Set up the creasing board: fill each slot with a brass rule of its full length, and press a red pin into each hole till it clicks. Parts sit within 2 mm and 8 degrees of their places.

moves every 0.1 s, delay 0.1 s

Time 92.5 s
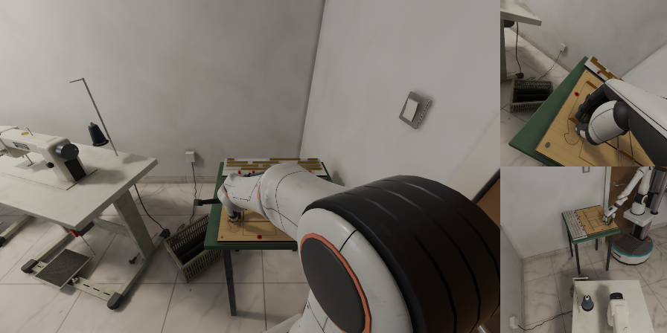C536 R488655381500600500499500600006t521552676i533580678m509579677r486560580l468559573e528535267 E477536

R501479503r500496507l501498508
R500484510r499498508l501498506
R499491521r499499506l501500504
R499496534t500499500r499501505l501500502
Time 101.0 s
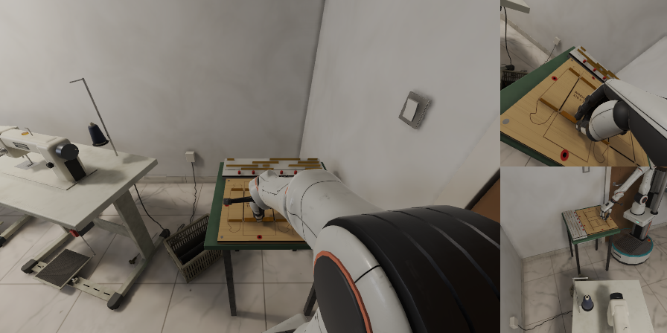C536 R508655383503600499500501600000t522558676i534576678m509576677r486560579l469560572e524533264 E477536

R501504500500500504500
R502504500
R502505500500500501500
R501504499t503517494i497490496r500501500
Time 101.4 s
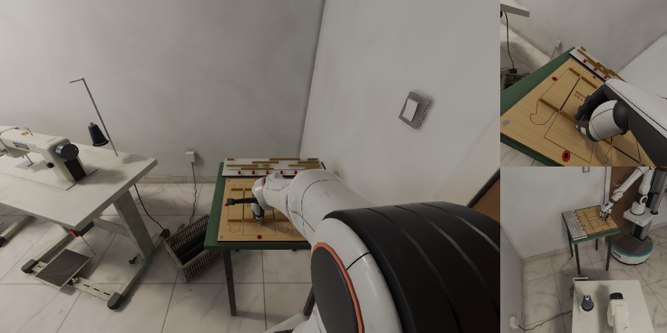C536 R508657384499600499500501600000t522558676i534576678m509576677r486560579l469560572e524533266 E477536

hold
R500500500
hold
hold
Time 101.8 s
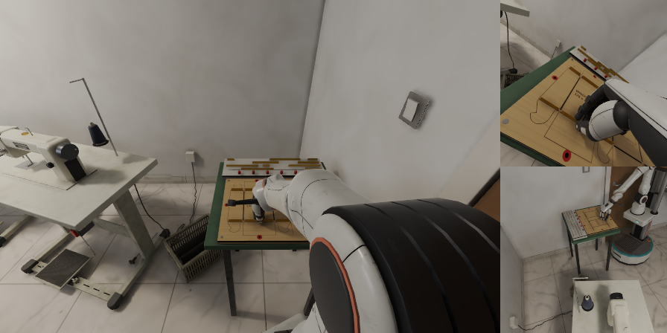C536 R508657384499600499500501600000t522558676i533575678m509576677r486561580l469560572e524533267 E477536

Rt502510497i499494498m499495498
Rt500502500i500499500m500499500
Rt500499500i500501500m500501500
Rt500499500i500502500m500502500
Rt500498499i500502499m500502499
Rt500498500i500502500m500502500
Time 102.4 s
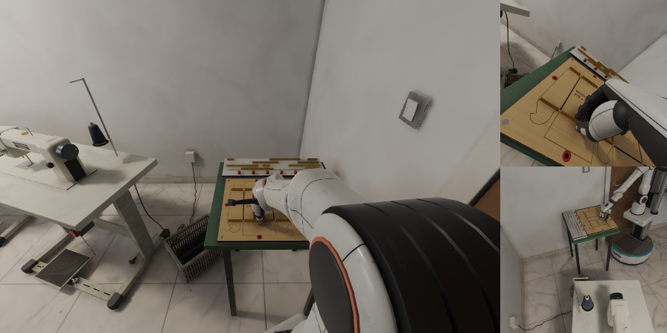C536 R508657384499600499500501600001t521556676i533578678m509578677r486561580l469560572e524533267 E477536

Rt500497500i500502500
Rm500501500
R500499499i499502500
R500494499
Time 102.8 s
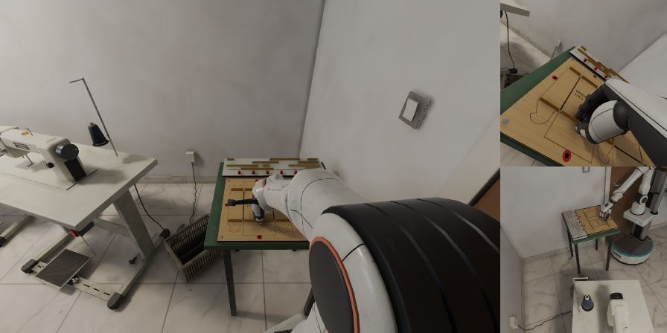C536 R508657384499600499500501600004t521554676i533579678m509579677r486561580l469560572e524533267 E477536

R500487500i500501500r500499501l500499501
R501479500r500499502l501497504
R501477502m500501500r500497509l502496506
R500481507r500498506l500499506
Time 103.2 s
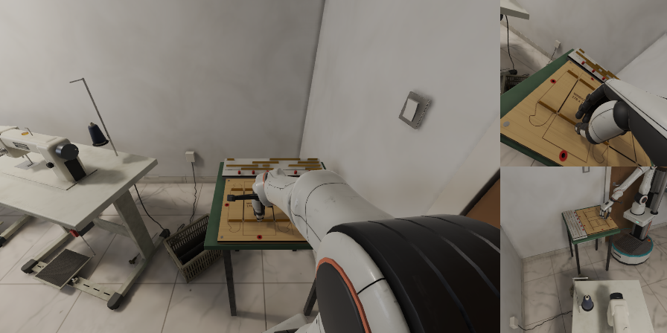C536 R508650384498600500500500600006t521553676i533580678m509580677r486559583l469557576e524534261 E477536

R500489516r500499504l500499504
R500495529m500500501r500500503l500500502
R501498540l501500502
R501500547r500500503l501500502
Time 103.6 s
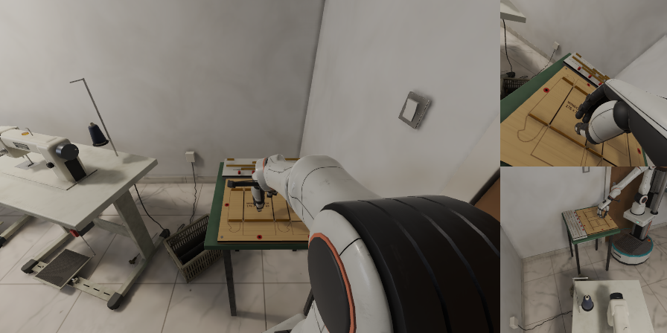C536 R508647396499600499500501600006t521553676i533580678m509580678r486558589l469556580e523533272 E477536

R501500550r500500503l501500502
R501499551r500500503l500500503
R501498551501500500500r500500503l500500502
R501499550l501500502
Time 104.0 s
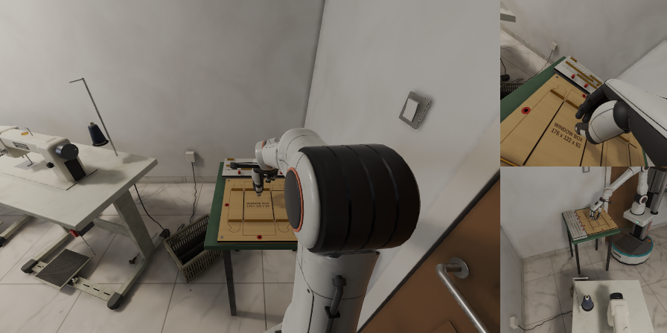C536 R508647415498600497500503600006t521553676i533580678m509580678r486558592l469556583e522535288 E477536

R501499551
R501499551
R501498550
R501498549501500500500
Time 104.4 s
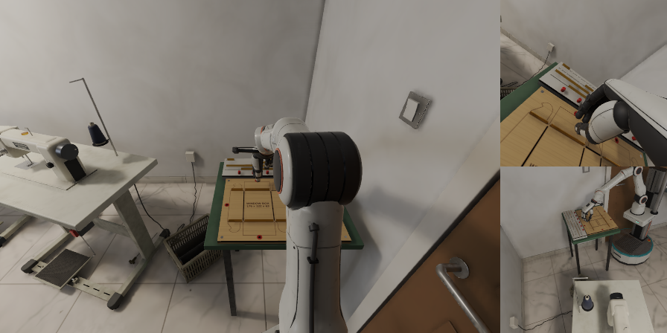C536 R508647440499600497500503600006t521553676i533580678m509580678r486558594l470556585e521544312 E477536

R501498548
R501499545
R501500538
R501503525
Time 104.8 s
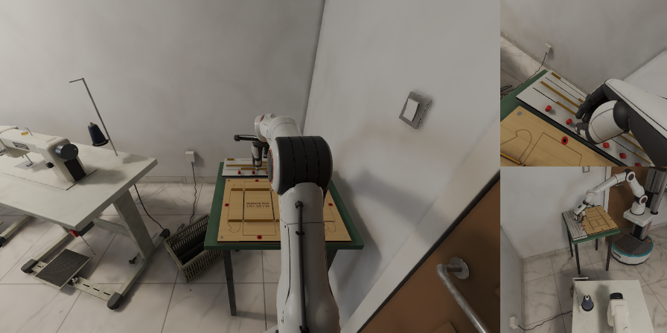C536 R509647459498600496499504600006t521553676i533580678m509580678r486558594l470556585e520555328 E477536

R501507513
R501511505
R500513501
R500512499
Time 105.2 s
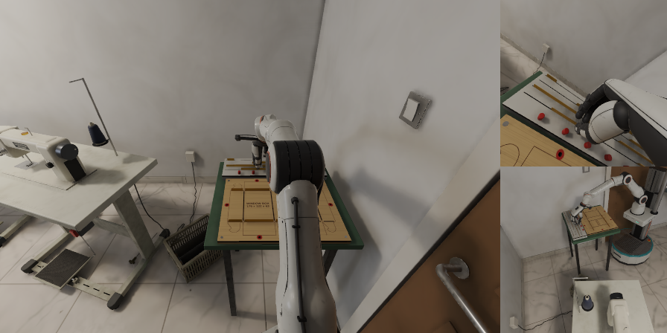C536 R509651463499600497499503600006t521553676i533580678m509580678r486558594l470556585e520558331 E477536

R500510499
R500506499
R500504499
R500502499m500501500
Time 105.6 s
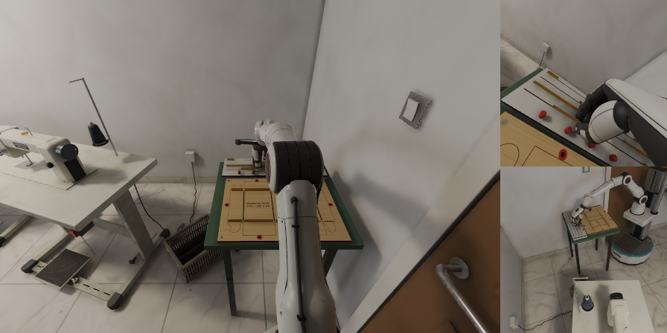C536 R509655463499600498500502600006t521553676i533580678m509580678r486558594l470556585e520559332 E477536

Ri501501500
Rm500502500
Rt500499501
Rt500503500i500497500m500496500
Rt500504500
